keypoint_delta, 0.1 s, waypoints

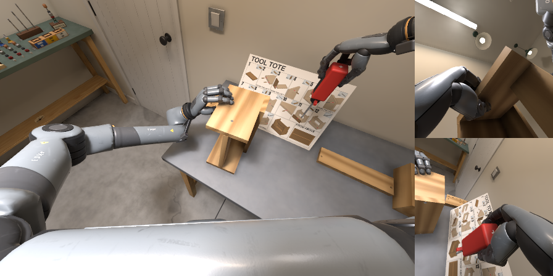R 364 296 396, 0 100 0, -43 0 90, 35, tips 7 20 122, 26 71 125, 6 72 124, -14 43 57. L 70 382 374, 100 0 -4, 0 100 1, 9, tips 16 -36 123, 25 -61 125, 6 -61 124, -14 -62 121. Base. Head -2 58. Camera 653, 0 85 53, 100 0 0

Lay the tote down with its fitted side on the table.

R499500499495499514508499488t509541485i498477493m500479491r500499500 L521472490495527501501545499t507462479i498526488m500514494r501507497 B500500500 E499498
